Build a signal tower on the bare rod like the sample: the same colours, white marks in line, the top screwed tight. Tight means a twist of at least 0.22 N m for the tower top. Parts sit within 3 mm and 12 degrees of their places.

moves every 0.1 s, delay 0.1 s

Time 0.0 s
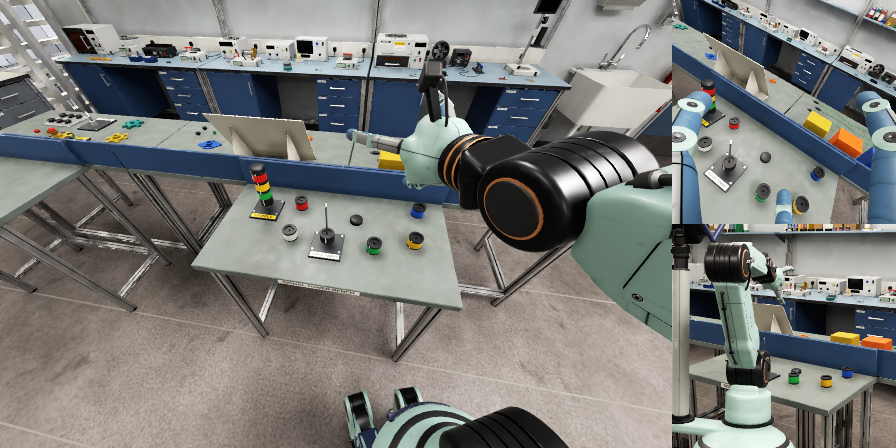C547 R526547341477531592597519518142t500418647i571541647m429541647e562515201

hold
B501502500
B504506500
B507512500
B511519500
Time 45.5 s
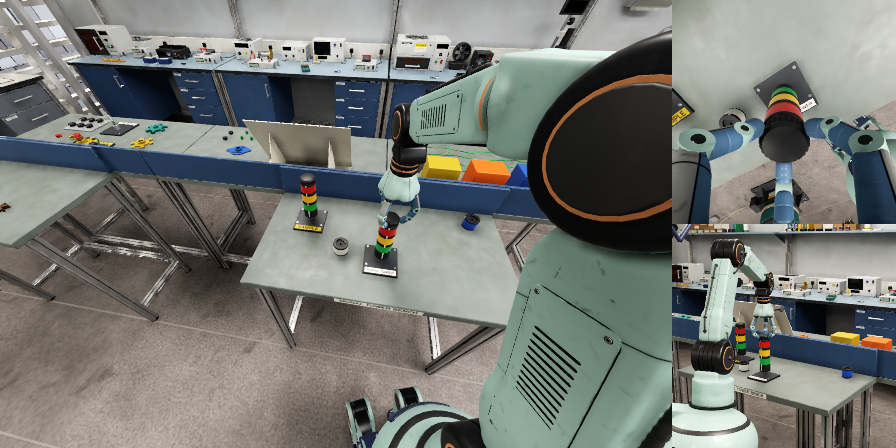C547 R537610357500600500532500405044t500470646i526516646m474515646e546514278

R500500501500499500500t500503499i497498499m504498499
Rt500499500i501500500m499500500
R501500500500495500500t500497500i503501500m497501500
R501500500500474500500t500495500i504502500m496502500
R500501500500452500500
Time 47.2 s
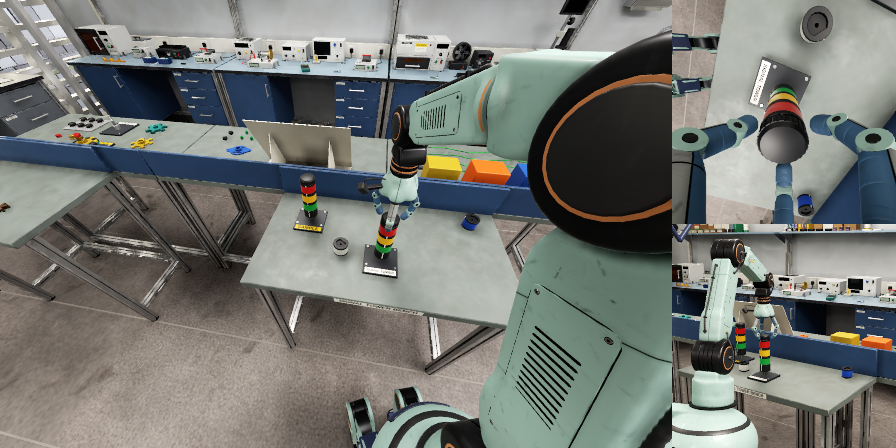C547 R537610357500600501510499600057t500463646i532519647m468518647e546514278

R500500500500441500500
R500501500500441500500
R500501500500441500500
R500500500500440500500
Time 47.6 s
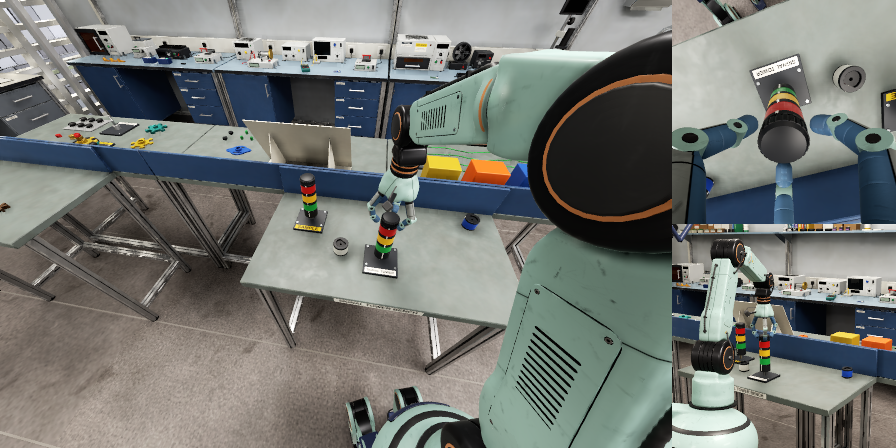C547 R537610357500600501421500562057t500463646i532519647m468518647e546514278

R500500500500440499500
R500500500500441499500t500505500i495497500m505497500
R500501500500441500500t500501500i498499499m502499499
R500501500500444500500t500504499i494496498m507496498
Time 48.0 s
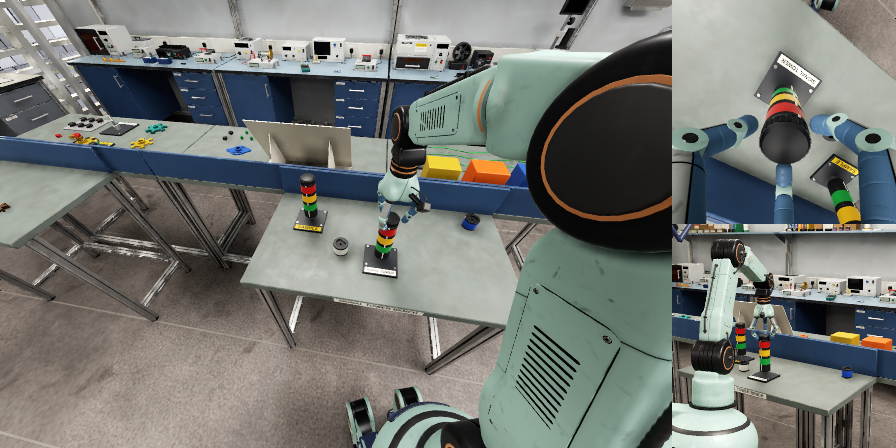C547 R537610357501600500401501488053t500466646i530517647m470517647e546514279

R500500500500465500500t500504500i496498500m504497500
Ri501501501m503498501
R500500500500498500500t500503501m498502501
R500500500500504500500t500501500i497498499m503500499
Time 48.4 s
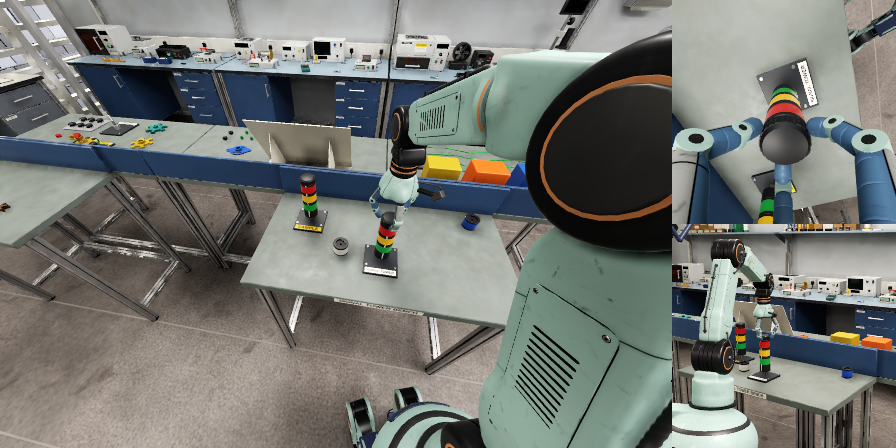C547 R537610357500600500414500448048t500469647i529518647m472515647e546514279

R500500500500525500500t500504499i492494498m509496497
R500500500500547500500t500509497i487492496m514492495
R500500500500557500500t500510496i486493495m513491495
R500500500500559500500m512492495
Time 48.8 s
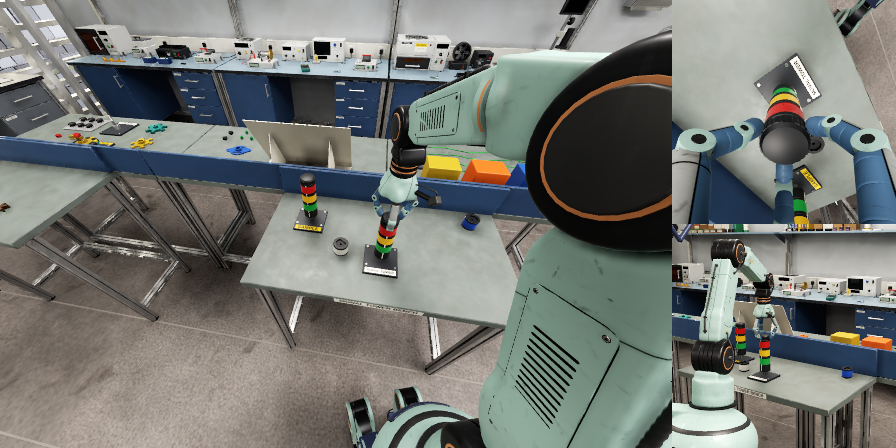C547 R537610357500600500400500493045t500470646i528515646m475515646e546514279

R500500500500560500500i486494495
R500500500500560500500
R500500500500560500500
R500500500500560500500
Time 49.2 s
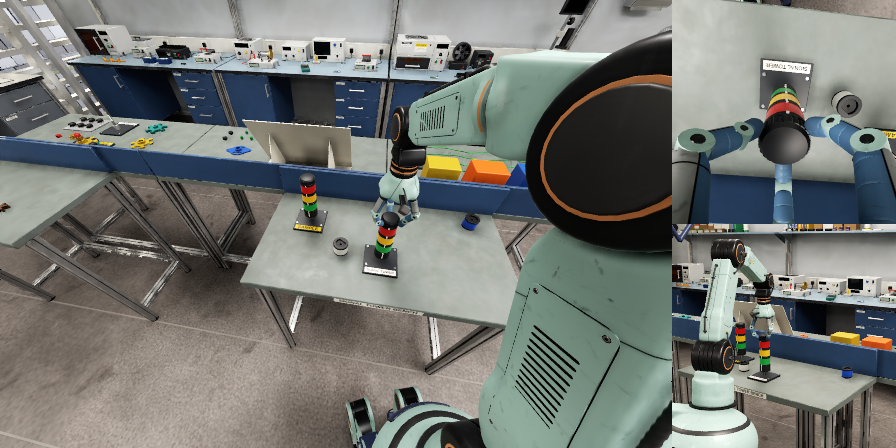C547 R537611357500600500440500580044t500470646i527515646m474514646e546514278

R500499500500560500500
R500499501500560500500
R499500501500560500500
R499500501500560500500
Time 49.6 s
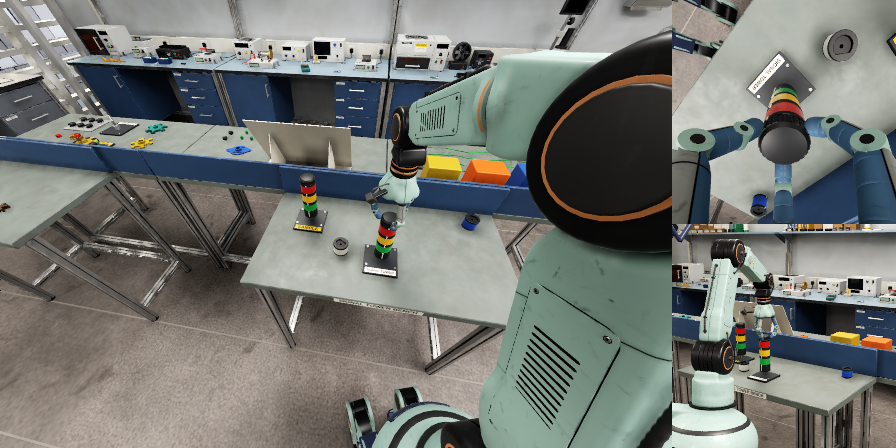C547 R537611357501600500514500599044t500469646i527515646m474513646e546514279

R500499501500560500500
R500499501500560500500
R500499501500560500500
R500499501501560500500
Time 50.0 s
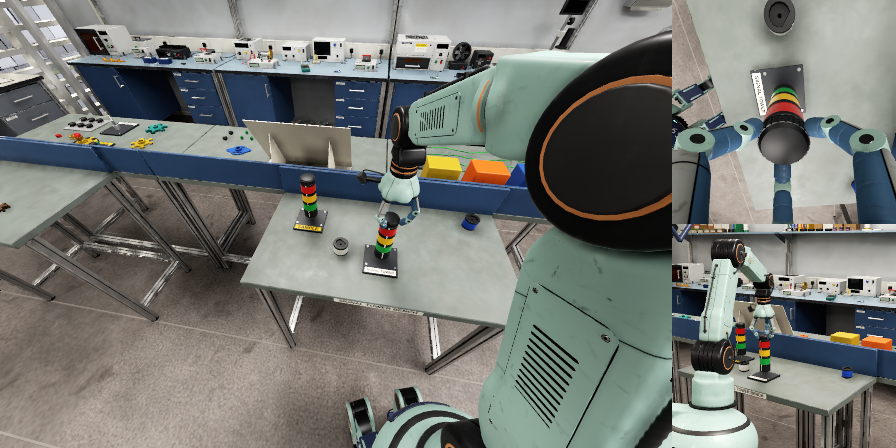C547 R537611357500600500591500541044t500469646i527515646m474513646e546515279

R500499501501560500500
R500499501500559500500
R500499502500560500500
R500499501500559500500
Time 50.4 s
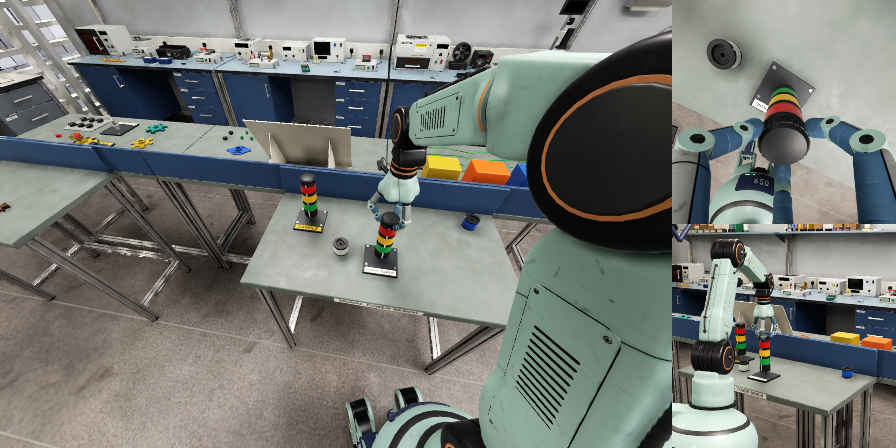C547 R537611357500600500594500465044t500470646i526515646m473513646e546514279

R501499501500559500500i489493496m513492495
R501499501500556500500t500507498i492495497m510494497
R501499501500535499500t500503499i497498499m504498499
R501499501500513499500t500499500i501501500m499501500
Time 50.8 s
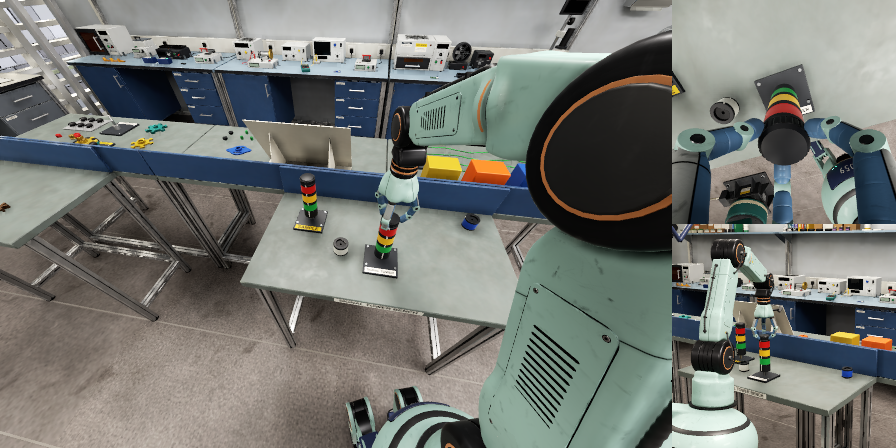C547 R537611357500600500538500408045t500470646i526516646m473514646e546514279

Rt500497500i503502500m498502500
Rt500496500i504502500m497502500
R500500500i503501500
hold
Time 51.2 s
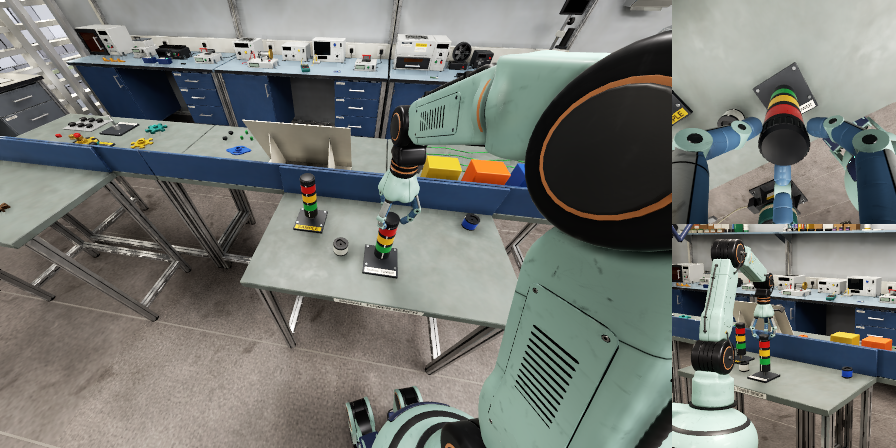C547 R537610357501600500534500406054t500465646i530518646m469516647e546515279

Rt500499500m499501500
Rt500498500i501500500m499502500
R500500500500487500500
R500500500500463500500
R500500500500447501500i501500501
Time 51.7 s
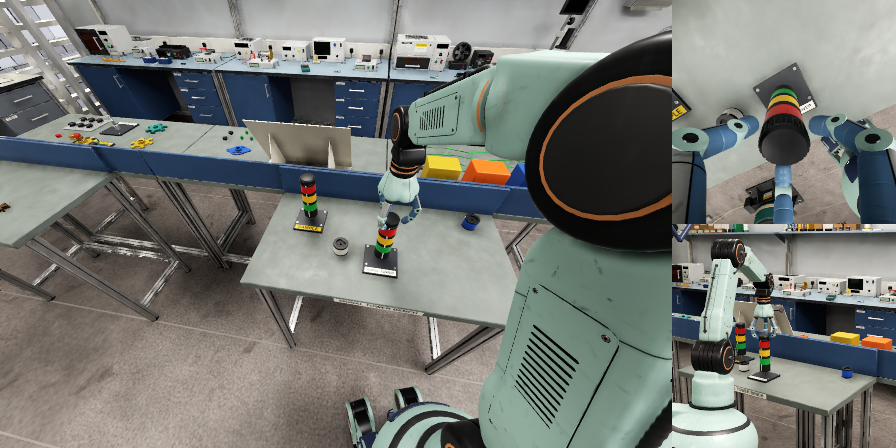C547 R537610357501600500547500412056t500464646i531518646m468518647e546515279

R500500500500441501500t500500501
R500500500500440500500
R500500500500440500500
R500500500500440500500
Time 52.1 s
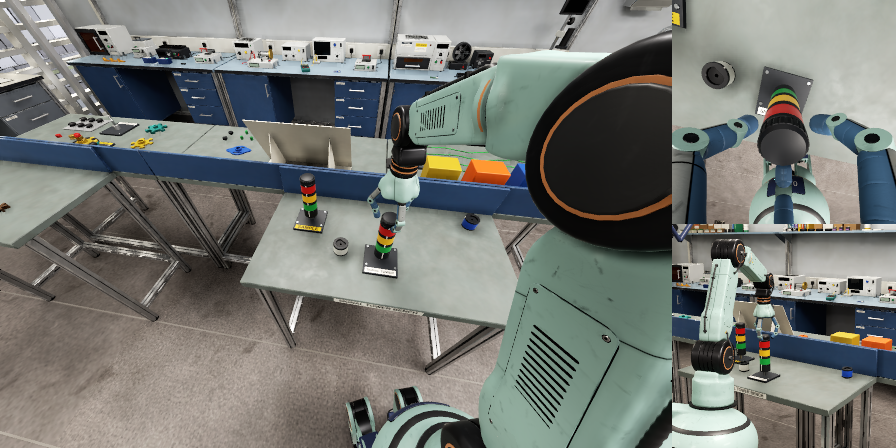C547 R537610357500600500600500491057t500463647i532518647m468518647e546514279

R500500500500440500500
R500500500500441500500
R500500500500440500500
R500500500500440501500
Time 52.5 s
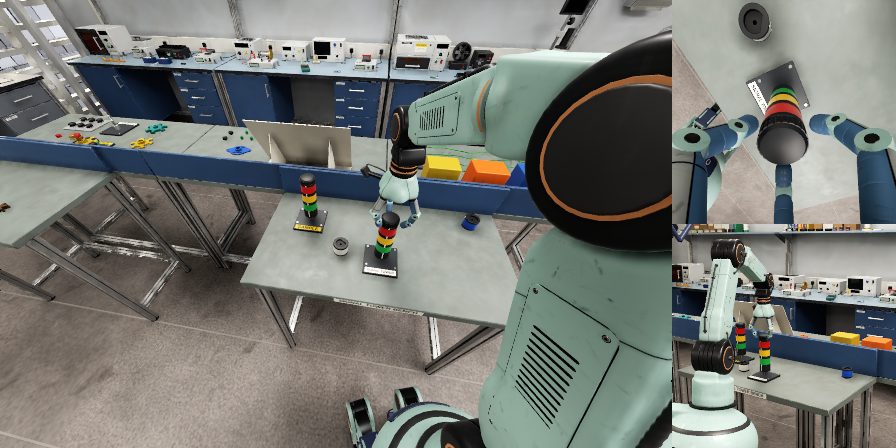C547 R537610357501600500570499572057t500463647i532518647m468518647e546514278

R500500500500440501500
R500500500500440500500
R500500500500440500500
R500500500500440500500
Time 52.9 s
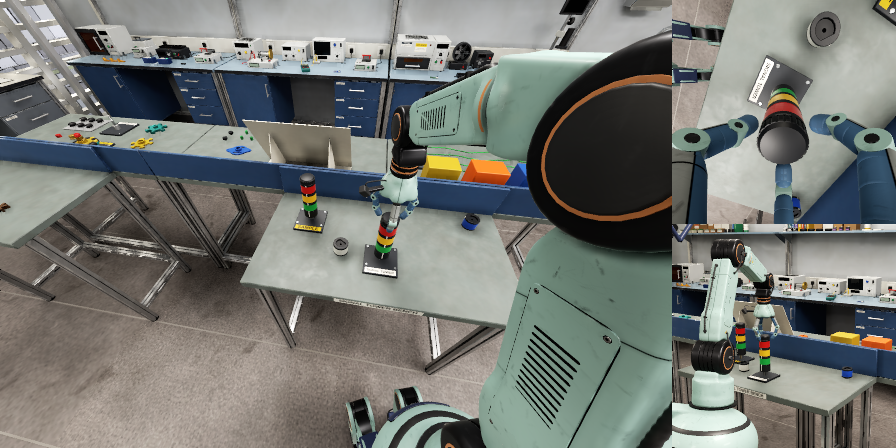C547 R537610357500600500487500599057t500463647i532518647m468518647e546514278

R500500500500441500500
R500500500500441500500
R500500500500440500500
R500500500500441500500
